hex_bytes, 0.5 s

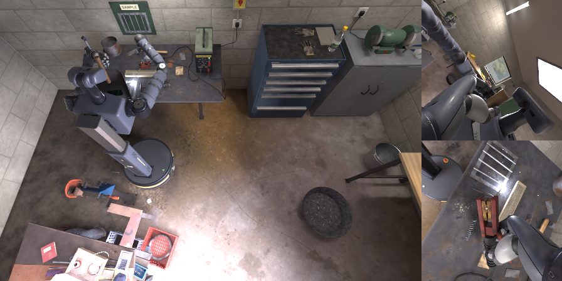R -490 1250 1260, 64 76 -10, -76 64 12, 23, tips 15 27 125, 21 66 126, 4 64 125, -13 59 121, -27 60 109. L -718 957 982, 18 -24 -95, -98 0 -18, 21, tips 15 -28 124, 21 -65 125, 4 -64 125, -13 -64 121, -27 -61 109. Base. Camera 2280, -1 91 41, 100 1 0

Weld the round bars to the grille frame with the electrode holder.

7FD819802800800800EAF800800800800800800800800800800800800800800800800800800800800800EEF800800800800800800800800800800800800800800800800800800
